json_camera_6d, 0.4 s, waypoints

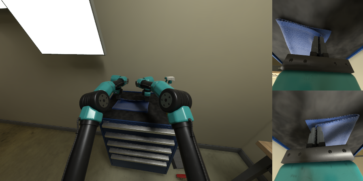R 104 89 866, 0 87 49, -15 49 -86, 4. L -176 70 900, 0 87 49, 16 -48 86, 3. Camera 567, 0 -87 -50
{"right": {"position": [0.104, 0.089, 0.866], "rotation": [0.989, 0.068, -0.130, -0.147, 0.487, -0.861], "gripper": 0.004}, "left": {"position": [-0.176, 0.070, 0.900], "rotation": [-0.988, -0.074, 0.138, 0.156, -0.483, 0.862], "gripper": 0.003}}

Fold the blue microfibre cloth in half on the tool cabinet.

{"right": {"position": [0.109, 0.101, 0.897], "rotation": [0.989, 0.069, -0.131, -0.148, 0.490, -0.859], "gripper": 0.000}, "left": {"position": [-0.171, 0.083, 0.930], "rotation": [-0.989, -0.071, 0.132, 0.150, -0.485, 0.862], "gripper": 0.005}}
